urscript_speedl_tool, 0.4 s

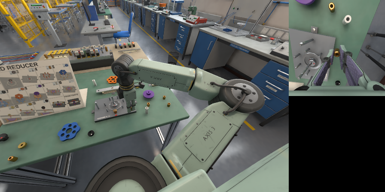R -77 442 342, 0 100 -1, 47 -1 -88, 16. Base. Camera 521, 0 72 69, 100 0 0

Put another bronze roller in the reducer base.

speedl(in_tool([-0.061, -0.137, -0.002, 0.00, 0.00, 0.00]), a=5)
rq_move(236)
set_base([0.000, 0.000, 0.000])
